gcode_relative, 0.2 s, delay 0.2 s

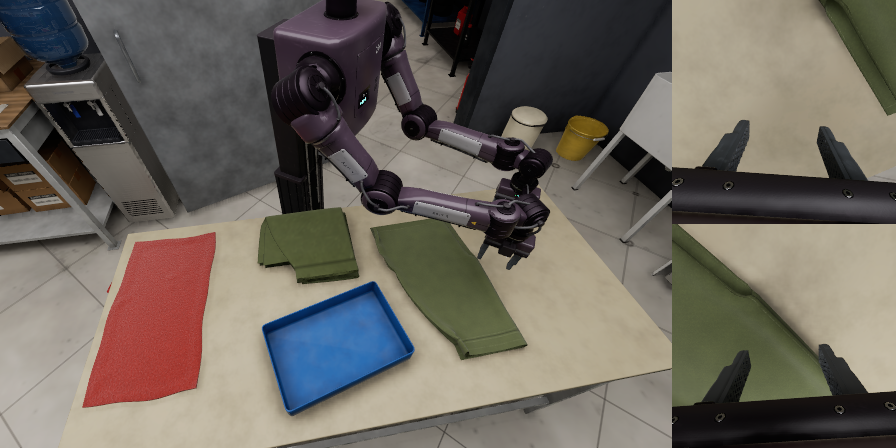R 605 -95 102, 0 0 -100, 100 0 0, 70. L 604 100 101, 0 0 -100, -100 0 0, 70. Base. Camera 424 -754 867, -29 57 -77, 89 45 0

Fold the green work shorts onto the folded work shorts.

T1 G91 G1 X0.2 Y-1.4 Z-0.3
T2 G91 G1 X0.4 Y-1.2 Z-0.1
M100 (base) -1.1 8.2 -1.1
